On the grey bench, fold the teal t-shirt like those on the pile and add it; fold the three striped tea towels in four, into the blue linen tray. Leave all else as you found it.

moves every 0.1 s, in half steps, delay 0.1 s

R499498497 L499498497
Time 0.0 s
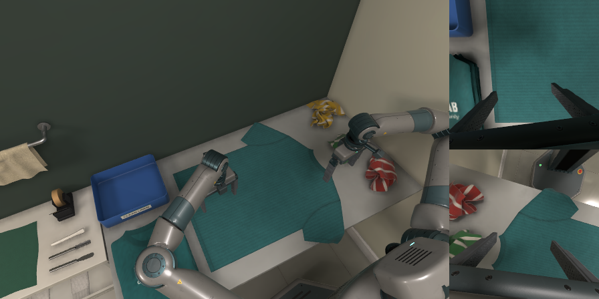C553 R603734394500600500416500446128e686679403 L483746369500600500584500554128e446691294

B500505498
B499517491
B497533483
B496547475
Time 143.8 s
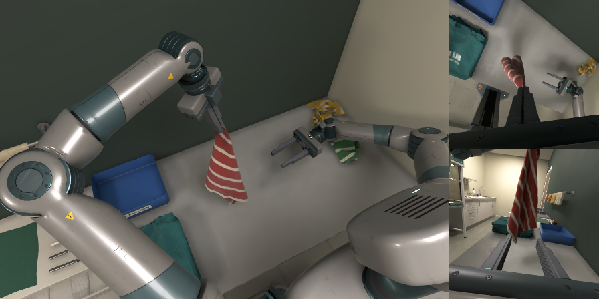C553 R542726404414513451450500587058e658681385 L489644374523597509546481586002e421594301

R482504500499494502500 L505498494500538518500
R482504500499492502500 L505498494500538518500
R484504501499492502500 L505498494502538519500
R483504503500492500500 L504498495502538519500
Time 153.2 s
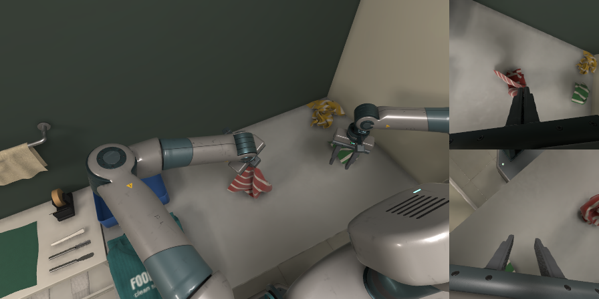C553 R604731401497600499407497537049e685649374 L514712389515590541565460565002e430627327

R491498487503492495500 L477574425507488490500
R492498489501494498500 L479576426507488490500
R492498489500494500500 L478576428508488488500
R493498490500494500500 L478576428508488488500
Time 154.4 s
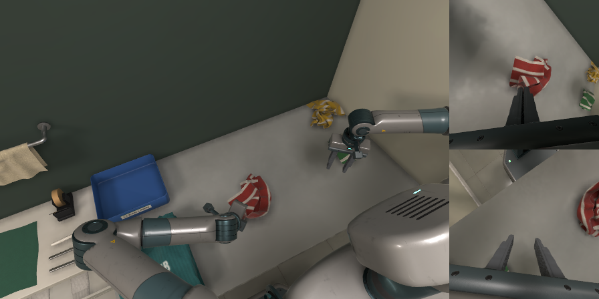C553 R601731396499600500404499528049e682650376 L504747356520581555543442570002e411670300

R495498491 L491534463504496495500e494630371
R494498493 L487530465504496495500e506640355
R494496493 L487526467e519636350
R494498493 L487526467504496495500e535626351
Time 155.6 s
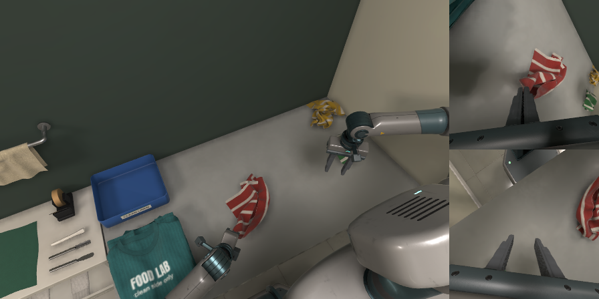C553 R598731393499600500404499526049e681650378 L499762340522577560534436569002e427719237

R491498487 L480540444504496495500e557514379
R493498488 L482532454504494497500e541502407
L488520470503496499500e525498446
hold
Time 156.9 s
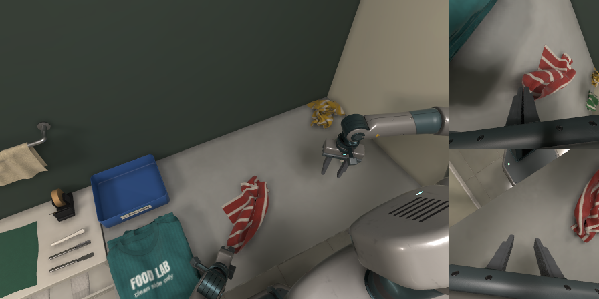C553 R593731390499600500403499524046e677651381 L495771330522575563530434568002e438723214

R381504486501480498500e383516576
R373506485501478498500e370516574
R371508484500478500500e363514566
R371510484500478500496
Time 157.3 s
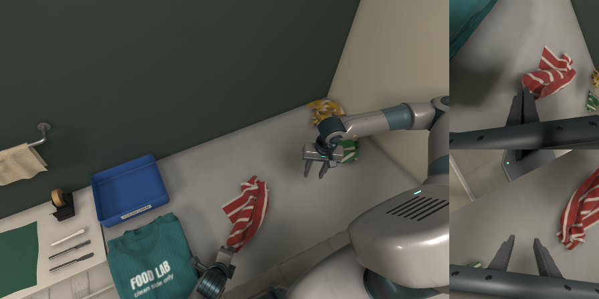C553 R574733389500600500401500513045e660653392 L495771330522575563530434568002e438723214

R373512485500478500500
R373514483500478500500
R373518483500476500500
R373520485501476503500
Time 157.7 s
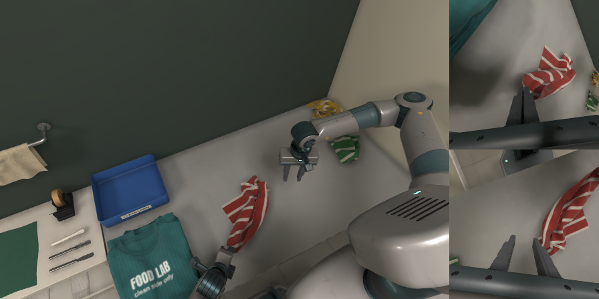C553 R553735387501600500400501501041e638656400 L495771330522575563530434568002e438723214

R373524485501478503500
R374528485501478503497
R377534484500480500500e373524502
R381540486500480500500e374520496
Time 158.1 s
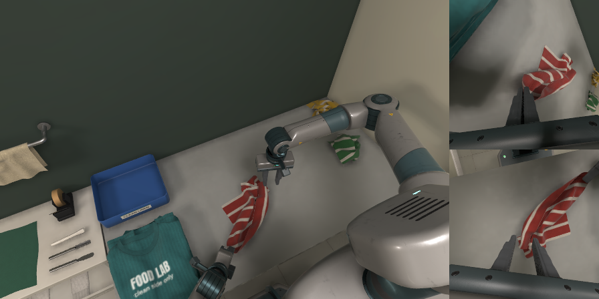C553 R533739385501600500401501488038e617660404 L495771330522575563530434568002e438723214

R382546487502480501500e377526489
R385552486501480503500
R390562486501478503500
R395568488501478503500
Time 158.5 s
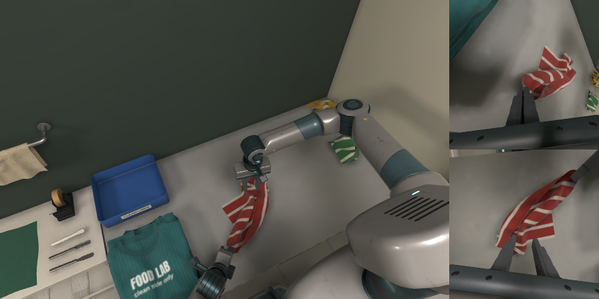C553 R513747382501600500403501477038e596664402 L495771330523575563530434568002e438723214

R407582487501478503500
R417592488501480503500
R437606488
R452610493
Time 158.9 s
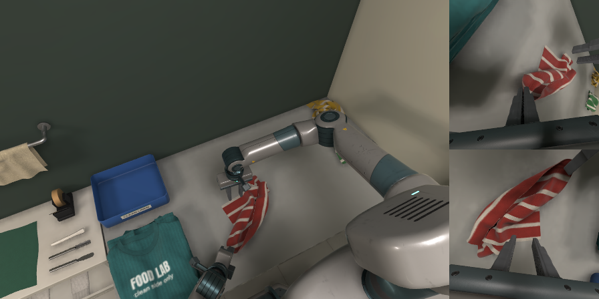C553 R498760381501600500406501466038e580672397 L495771330523575563530434568002e438723214

R472602494
R486582498
R495550497
R500526500
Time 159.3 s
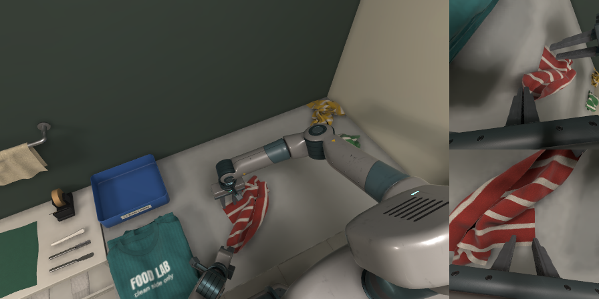C553 R493776380501600500407501464038e573681391 L495771330523575563530434568002e438723214

R501508498
hold
hold
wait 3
R504498500
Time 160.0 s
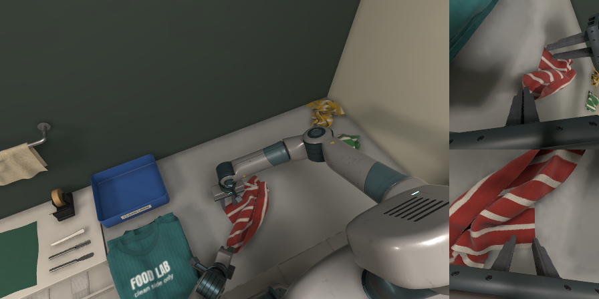C553 R492778380500600500407500464038e572683390 L495771330523575563530434568002e438723214

hold
R504498500
R504498500
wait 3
R504500500
R506506501
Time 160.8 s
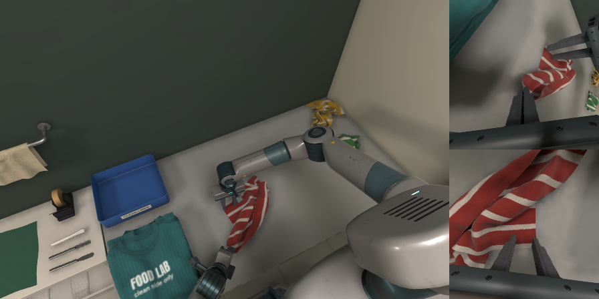C553 R493778380500600500407500464038e573683390 L495771330523575563530434568002e438723214

R508512502
R506514501
R504514500
R502510501
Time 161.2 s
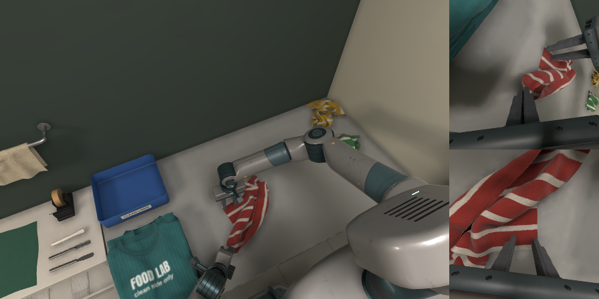C553 R493780380500600500407500464038e573684390 L495771330523575563530434568002e438723214

R501508498
R503506499500500500497
hold
R503504499
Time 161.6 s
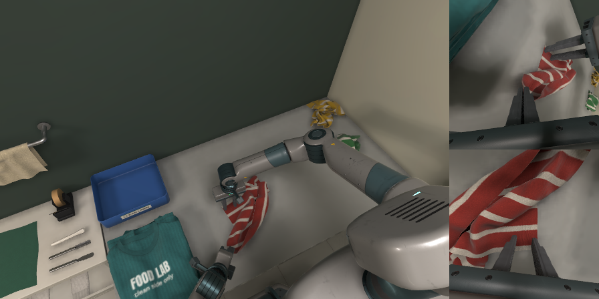C553 R493781380500600500407500464035e573685390 L495771329523575563530434568002e438723214

R503504499500500500494
R504504500
hold
R504502500
R504502500501500498496
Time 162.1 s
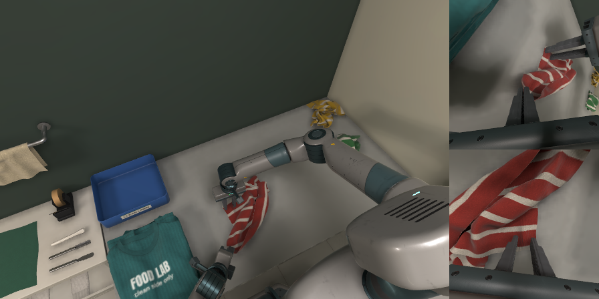C553 R493781380500600500407500464029e573685390 L495771330523575563530434568002e438723214

R506502501
hold
R506504501
R506504501500500500495
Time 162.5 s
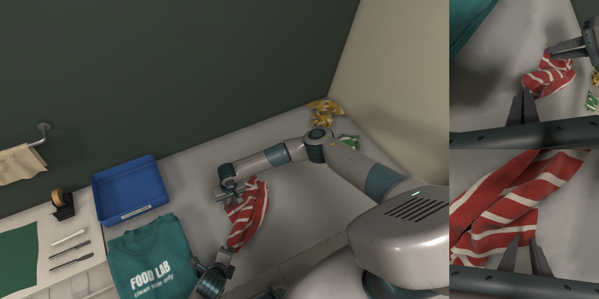C553 R493781380500600500407500464025e573685390 L495771330523575563530434568002e438723214

hold
hold
R506502501
R506502501501500498495
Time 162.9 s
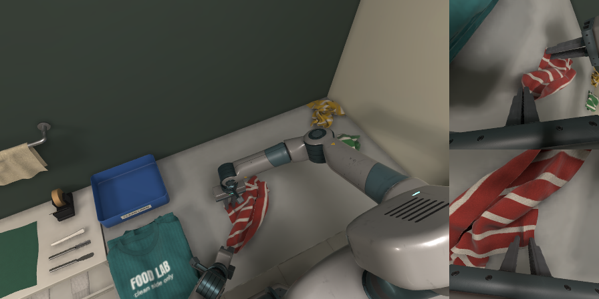C553 R493781380500600500407500464020e573685390 L495771329523575563530434568002e438723214

R506504501
hold
R504504500500500500500
R506504501500500500496
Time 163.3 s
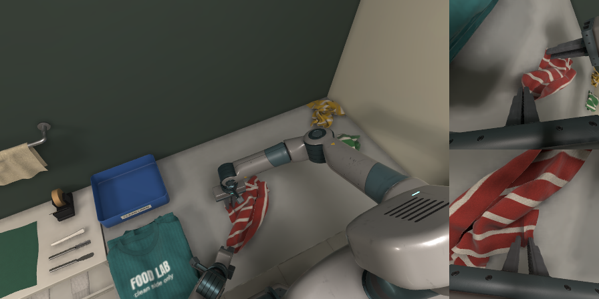C553 R494781380500600500407500464015e573685390 L495771330523575563530434568002e438723214

hold
R506502501
hold
R506504501500500500494
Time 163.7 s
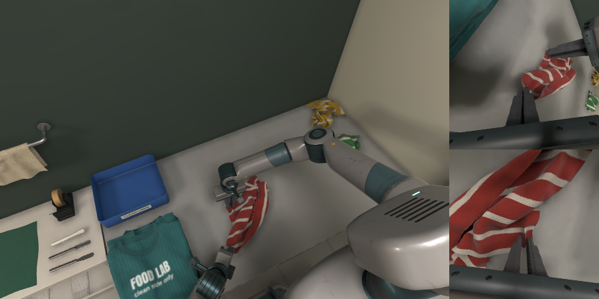C553 R494781380500600500407500464012e574685390 L495771330523575563530434568002e438723214

R506504501500500500494
R506504501
hold
hold
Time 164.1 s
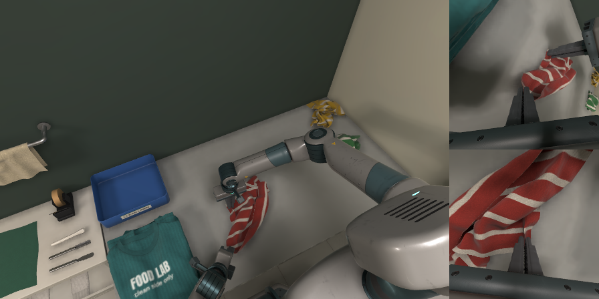C553 R494781380500600500407500464003e574685390 L495771330523575563530434568002e438723214

hold
R506502501
hold
R506504501
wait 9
R504502500
hold
R504504500
hold
hold
hold
hold
hold
hold
hold
R504502500
hold
R504504500
hold
hold
hold
hold
hold
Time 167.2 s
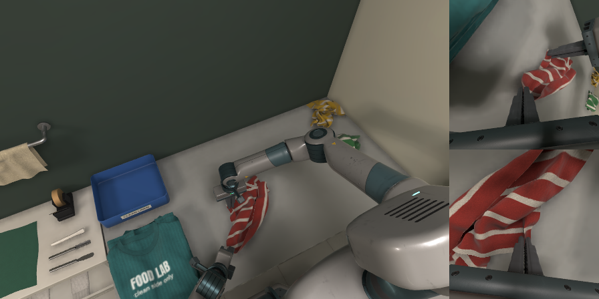C553 R494781380500600500407500464003e574685390 L495771330523575563530434568002e438723214

R504502500
hold
R504504500
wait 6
R504502500
hold
R504504500
hold
hold
hold
R506502501
R506504501
hold
hold
hold
R507490508501502498500 L499492506498504504500
R508474515503506499500 L493482514494508508500
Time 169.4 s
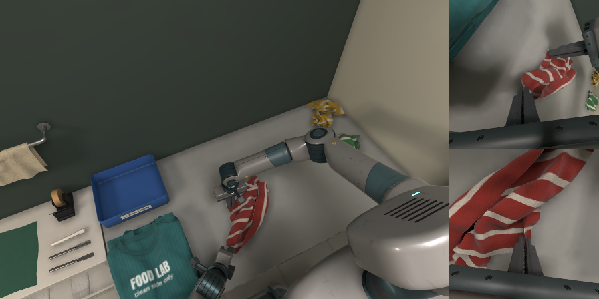C553 R494781381500600500407500464003e574685390 L495771329523575563530434568002e438723214

R510448525502510501500 L486470525489516515500
R512428532504514502500 L483460532484520519500
R514418535504516502495 L479452535481524522500
R516414536504516502500 L479448536480526524500
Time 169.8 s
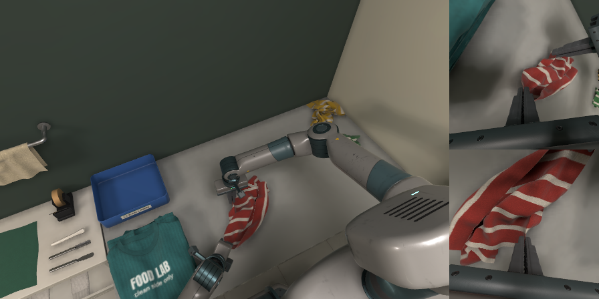C553 R496773385500600501405500469003e576681393 L492766334521580556541440569002e434723222

R518414533504516502500 L479446535479528526500
R520414529504516502500 L480444533479528526500
R525420523504520502500 L481442531482528525500
R526422519505522504500 L481440531485530524500
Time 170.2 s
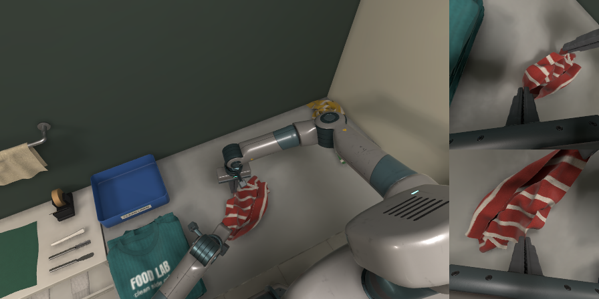C553 R498760390499600504402500478002e581673397 L489758339517588544558455567002e428721242

R530424516505526504500 L481438531490532522500
R533426515505528504500 L485436533492534521500
R535428514505530504500 L485436533495536520500
R536430512504530506500 L486436531495536520500
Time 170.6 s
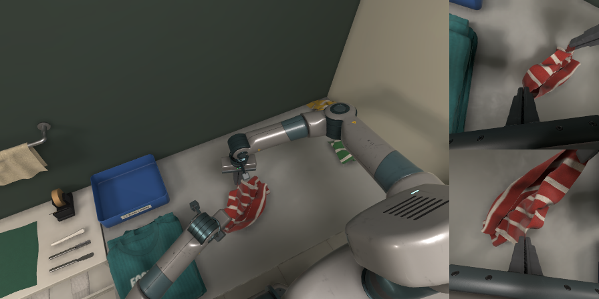C553 R502748393497600507400498492002e587666400 L486748345514592536574466558002e423716260

R536432512504530506500 L486434531496538518500
R536432512502530505500 L487432532496538518500
R536434512502532505500 L488432530496538518500
R538436513502532505500 L488432530496538518500e481436577
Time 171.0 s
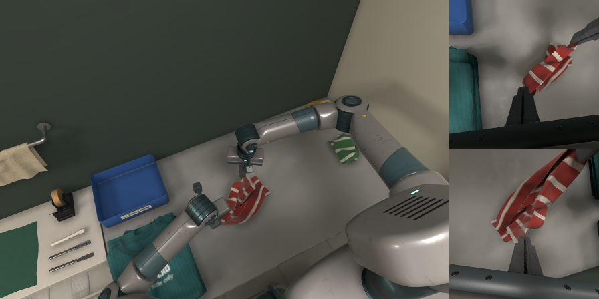C553 R508737395495599509401494509002e594661403 L483738350511594532588476542002e420708273

R539434512504532506500 L489430528496536518500e476422575
R539434512505532504500 L490428526496536518500e471406572
R537434511505530504500 L491428524496536518500e470394570
R535432510505530504500 L492428523498538519500e471394562
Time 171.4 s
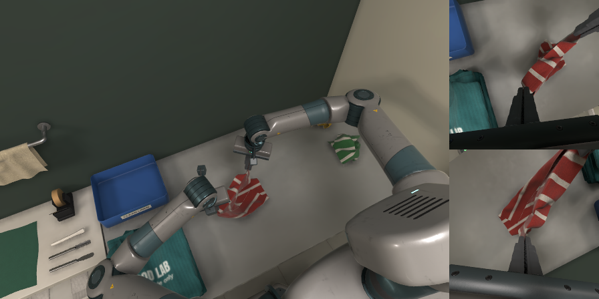C553 R514727398494599512404491526002e601656404 L481727355507596528596486523002e416696285

R532430508504530506500 L491426520496538518500e476392557
R532428506504532506500 L492426516496538518500e480390552
R529426505503532508500 L495424515498536519500e485388550
R530426501503534508500 L496424514498536519500e488386545
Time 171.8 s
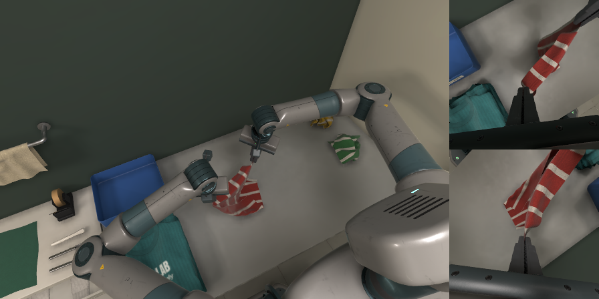C553 R519716399493599516410487542002e606650405 L479716358503597525600496503002e412679295

R529424498502536510500 L496422514500536518500e493388539
R529422494502536510500 L497420512500538518500e495400531
R531420490504536511500 L499420513500538518500e498396528
R530418488504534511500 L499420513500538518500e503400526
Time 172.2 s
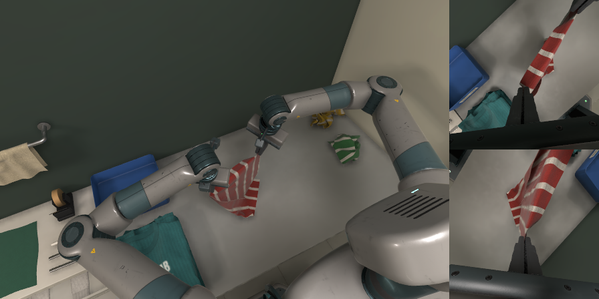C553 R523704399491598519421482558002e611644405 L479703361498597525598506482002e410661301

R534418485504534511500 L499418513500536520500e504398524
R534418483502536510500e521474499 L499418511500536520500e509398519
R533418480502536510500e522458495 L500416509500536520500e509406519
R534416479502536510500 L500416509500536520500e511414514
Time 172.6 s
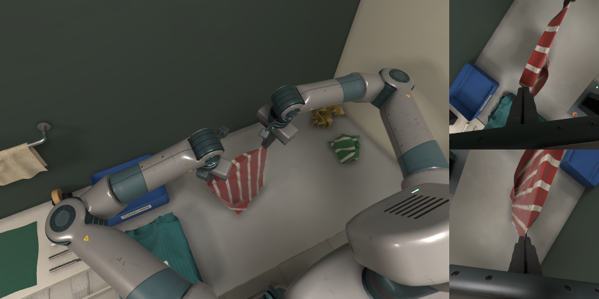C553 R528691397489597522435476572002e616638405 L478690363494596526591516463002e410645305

R535414477504536511500 L501414507500536520500e514404509
R534414474504534511500 L502416505500536520500e514406504
R529426476503530508500e519440491 L501424503499530517500
R525440481502524505500e517434488 L500442500498524514500
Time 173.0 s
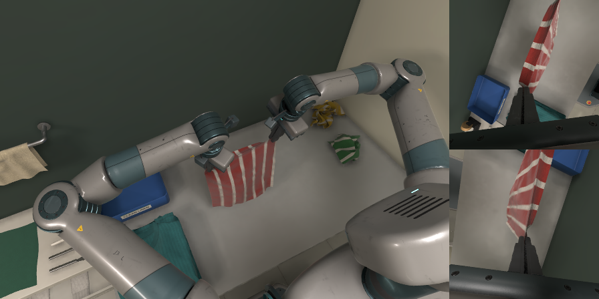C553 R533678393487596526451471582002e619630404 L479677365490596528580525445002e412629307

R517464488501516503500e513450491 L498464499
L496482498499508506500
R507494499
hold
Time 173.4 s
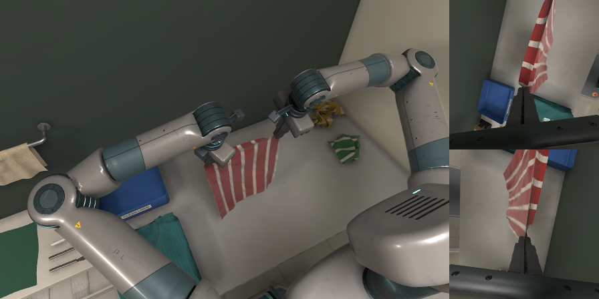C553 R535672391487595528459469586002e621621403 L479671365488595529574528438002e414622307

hold
R504498500
hold
hold
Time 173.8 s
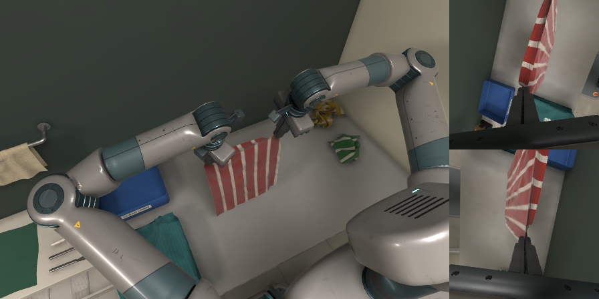C553 R535671391487595528460469586002e622621402 L479671365488595529573528438002e414622307

hold
hold
hold
hold
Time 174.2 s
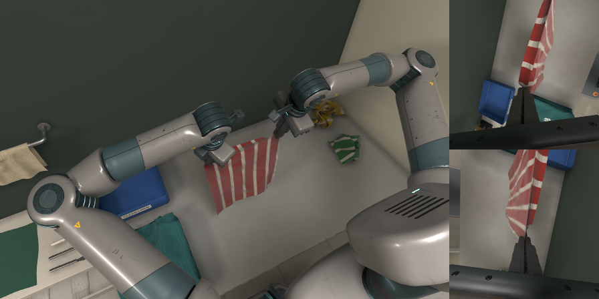C553 R535671391487595528459469586002e622621402 L479671365488595529573528438002e414622307

hold
hold
hold
hold
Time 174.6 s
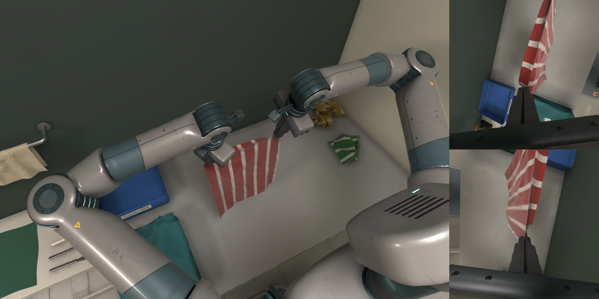C553 R535671391487595528459469586002e622621402 L479671365488595529573528438002e414622307

hold
hold
hold
hold
